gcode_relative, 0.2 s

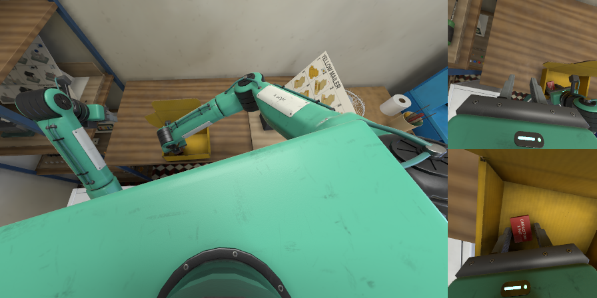R 498 120 24, 21 3 -98, 13 -99 0, 51. L 568 306 285, 41 -9 -91, -22 -98 0, 34. Base. Head -18 66. Camera 112 -16 770, 38 -12 -92, -31 -95 0

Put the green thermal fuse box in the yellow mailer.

T1 G91 G1 X-0.7 Y-0.7 Z16.0
